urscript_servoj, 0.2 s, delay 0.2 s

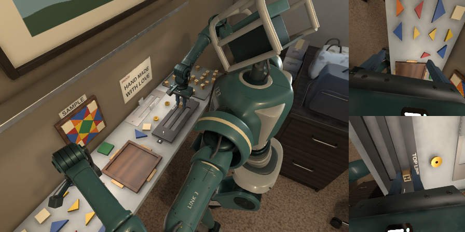R joints 104 36 -119 122 -91 67 -6, 357 -124 36, 0 0 -100, 100 0 0, 26. L joints 92 95 -80 109 -86 101 -84, 335 484 164, 1 0 -100, 99 -16 1, 110. Torso joints 334. Base. Camera -19 585 802, 35 -59 -73, -87 -50 -1
servoj([1.8172, 0.6223, -2.0745, 2.1304, -1.5892, 1.1648, -0.1080]) # right
rq_move(195) # right
servoj([1.6121, 1.6532, -1.4042, 1.9053, -1.5090, 1.7594, -1.4740]) # left
rq_move(0) # left
set_torso([0.334])
set_base([0.000, 0.000, 0.0000])

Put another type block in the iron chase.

servoj([1.8906, 0.7558, -2.0509, 2.1756, -1.5236, 1.2302, -0.3893]) # right
servoj([1.6123, 1.6530, -1.4037, 1.9064, -1.5090, 1.7602, -1.4728]) # left
